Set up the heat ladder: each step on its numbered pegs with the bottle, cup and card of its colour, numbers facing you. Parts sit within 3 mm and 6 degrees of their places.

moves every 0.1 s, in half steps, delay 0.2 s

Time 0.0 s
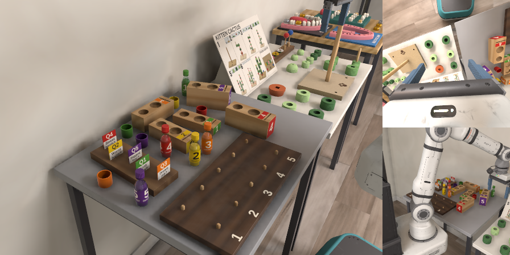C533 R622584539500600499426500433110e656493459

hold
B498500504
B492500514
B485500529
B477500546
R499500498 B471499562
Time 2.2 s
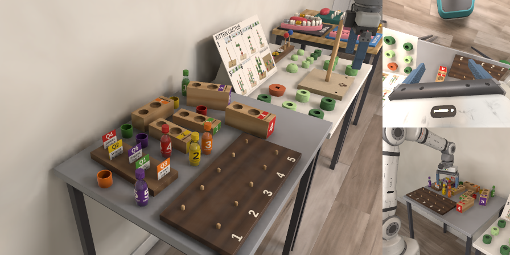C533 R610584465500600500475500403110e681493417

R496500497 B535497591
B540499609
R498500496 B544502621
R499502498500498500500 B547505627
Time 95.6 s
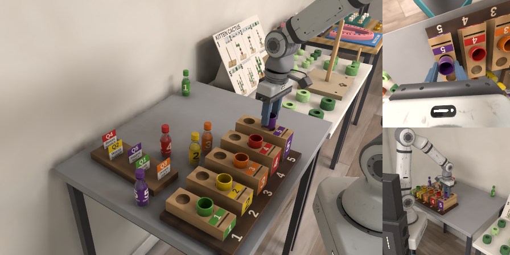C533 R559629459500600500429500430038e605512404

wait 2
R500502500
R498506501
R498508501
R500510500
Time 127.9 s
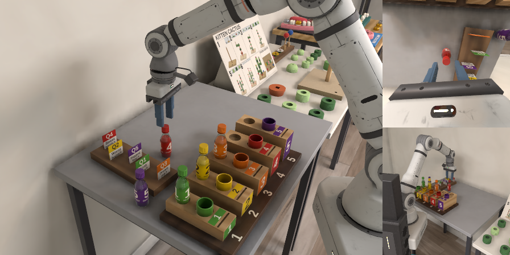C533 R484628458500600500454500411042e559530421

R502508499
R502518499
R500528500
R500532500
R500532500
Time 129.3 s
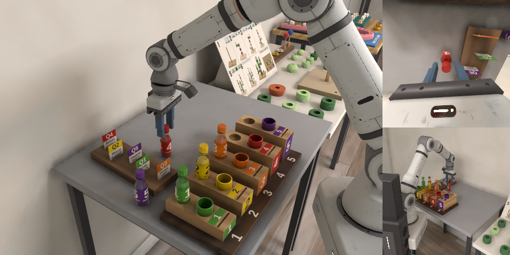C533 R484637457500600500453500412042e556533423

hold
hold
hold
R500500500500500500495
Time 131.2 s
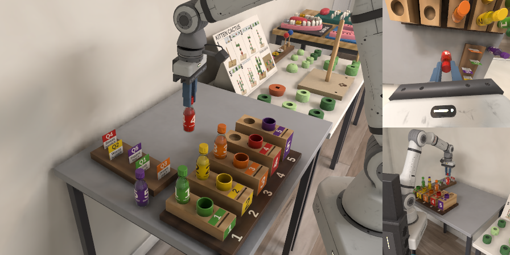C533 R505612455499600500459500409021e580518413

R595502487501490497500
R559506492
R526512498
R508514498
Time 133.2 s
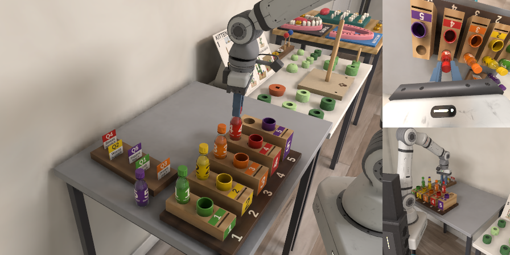C533 R534618451500600500467500406021e599513405

R500502500
hold
hold
R500500500500500500515
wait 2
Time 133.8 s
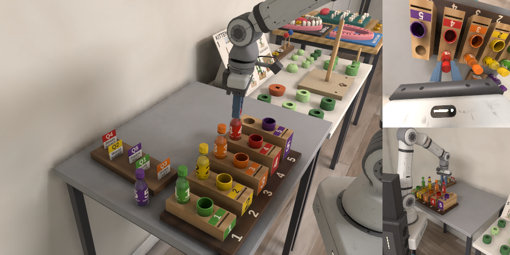C533 R534619451500600500467500406021e598513405

hold
hold
hold
R500484500500500500506
R499466498
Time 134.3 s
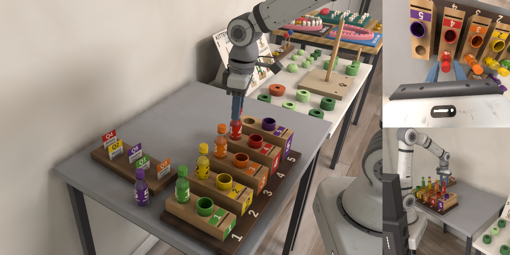C533 R534619451500600500467500406036e598513405

R489438492
R472424481
R441440461
R411470441
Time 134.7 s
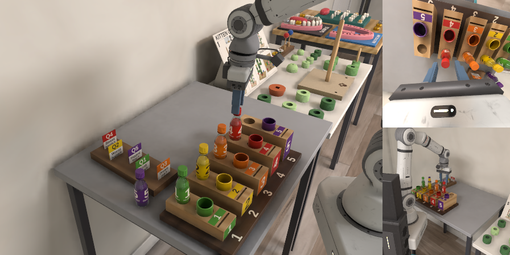C533 R533612450500600500467500406042e601512403

R390496427
R383510421
R382524419
R380538420
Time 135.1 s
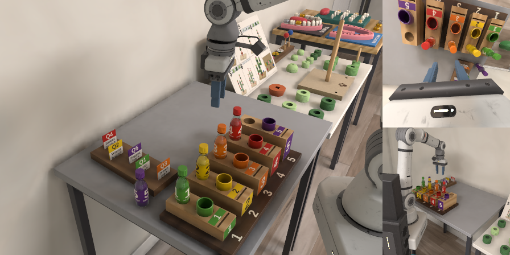C533 R516603439501600501467501406042e595513403

R380556420
R383570421
R392574427
R410572439
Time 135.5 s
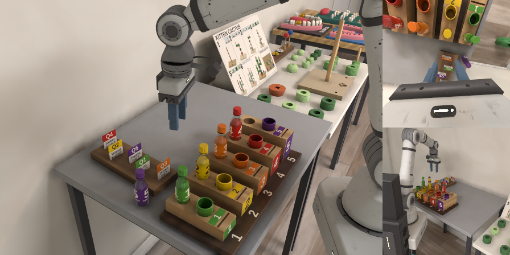C533 R491610422501600501467501406042e575519403

R441560461
R470544482
R491526496499500503500
R498512501
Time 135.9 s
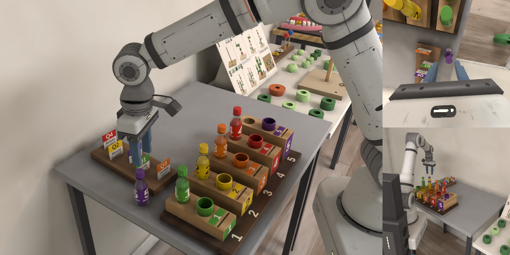C533 R472625408501600501467501406042e556528401

R501506502
hold
R502500499
hold
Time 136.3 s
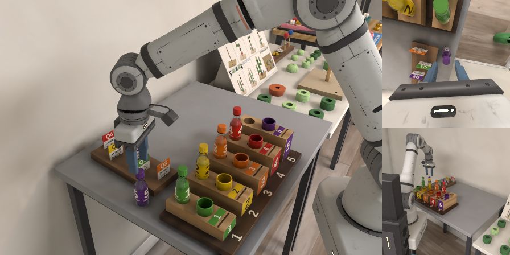C533 R471628408500600500467500406042e554530401

hold
hold
R500504500
R500508500
R502518499
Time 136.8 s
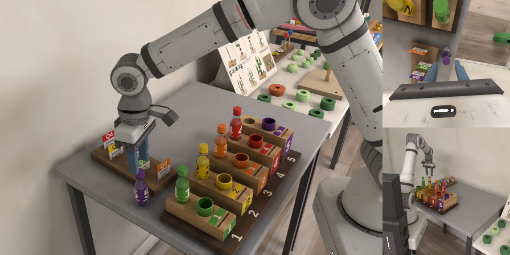C533 R471628408500600500467500406042e554530401

R502528499
R500532500
R498530501
R500522500
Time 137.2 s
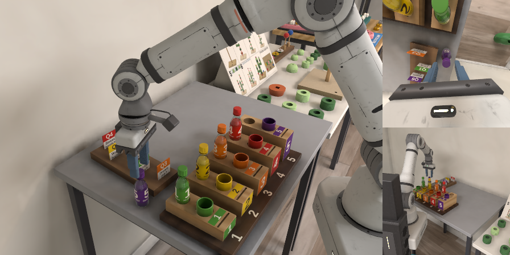C533 R472632408500600500467500406042e553531401

R502512499
hold
R500500500
R500500500500500500475
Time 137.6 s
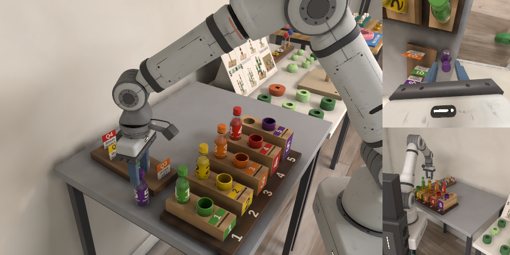C533 R471637408500600500467500406042e551532401

hold
hold
hold
hold
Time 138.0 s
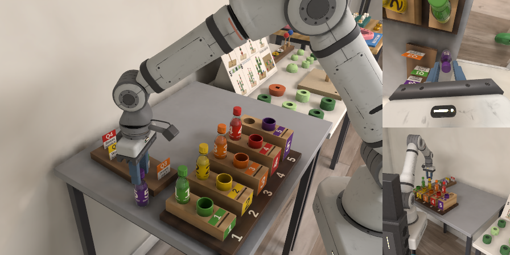C533 R471637408500600500467500406028e551532401

hold
hold
R500500500500500500495
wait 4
R500488500
R501470502
R505438509
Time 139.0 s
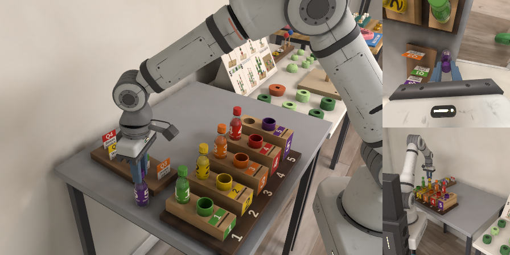C533 R471637408500600500467500406021e551532401

R512412523
R530396554500502500500
R550402582500504500500
R563426600500506500500
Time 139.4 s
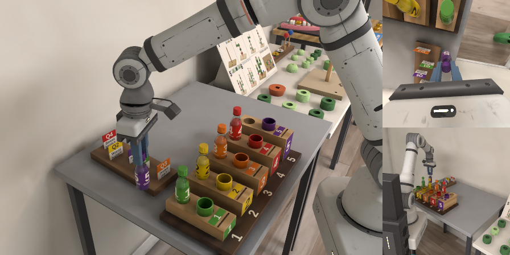C533 R473623411500600500467500406021e556528401

R575456605500506500500
R583482603500506500500
R589494598502506499500
R595500588501506497500
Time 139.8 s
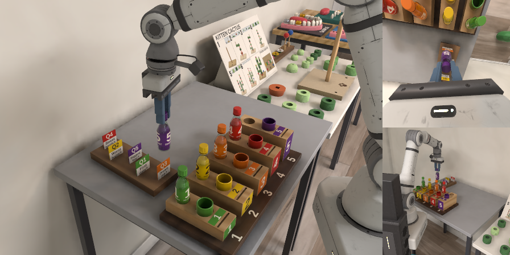C533 R487609432499600500463499407021e570521407

R599500582501506497500
R605500576502506499500
R610500569502506499500
R617500561500506500500
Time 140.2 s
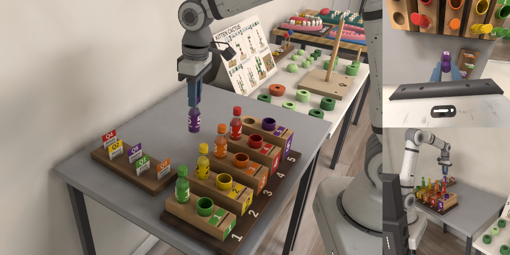C533 R507609451500600500459500409021e582517411

R621502555500506500500
R620500544502506499500
R611500535501506497500
R577502523
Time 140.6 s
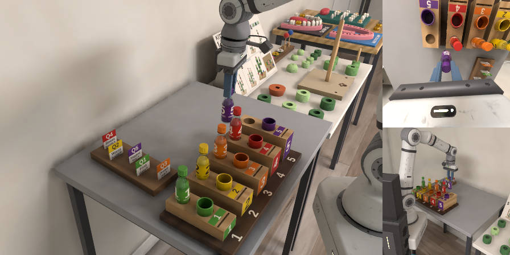C533 R532609464499600499455499411021e595514409

R542504512
R516506505
R505506502
hold
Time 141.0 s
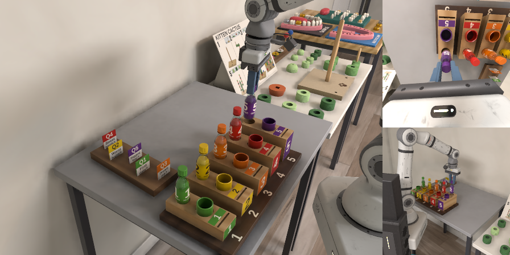C533 R546610468500600500453500412021e602512406

R500502500
hold
hold
hold
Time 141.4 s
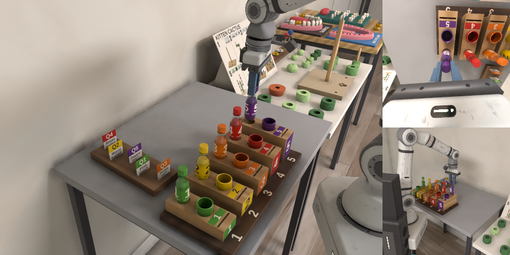C533 R546611468500600500453500412021e602512406

R499502498
R499506498
R500508500
R500508500
R500510500
R500512500
